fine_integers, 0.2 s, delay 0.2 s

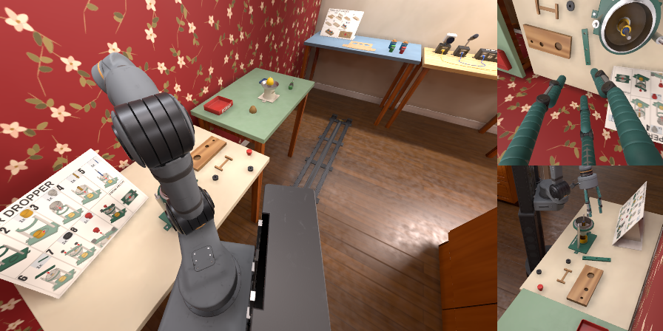R 341 -374 313, 21 -34 -92, -46 80 -39, 60. Base. Camera -49 90 755, 9 -66 -74, -99 -14 0
34072,-37444,31252,-7660,28673,-5845,5980,0,0,0

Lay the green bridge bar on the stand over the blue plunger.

34213,-37849,30172,-7154,28754,-5628,5980,4,14,-3
